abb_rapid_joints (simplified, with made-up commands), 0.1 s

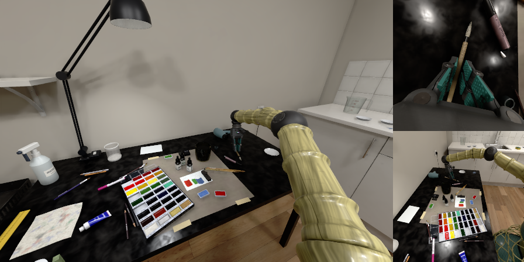R joints 112 35 26 45 -37 -92 7, 869 -579 26, -33 9 -94, 28 96 0, 16. Torso joints 429. Base. Camera 138 -31 561, 86 -29 -42, -32 -95 0
MoveAbsJ [112.2,34.8,26.2,44.9,-36.7,-92.2,7.2], v10, fine, tool0;
g_MoveTo 16.2;
Set_torso [428.9];
Set_base [0.0,0.0,0.0];

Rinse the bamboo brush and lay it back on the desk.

MoveAbsJ [112.1,34.7,26.2,44.8,-36.7,-92.3,7.1], v10, fine, tool0;
Set_base [0.1,0.0,0.0];
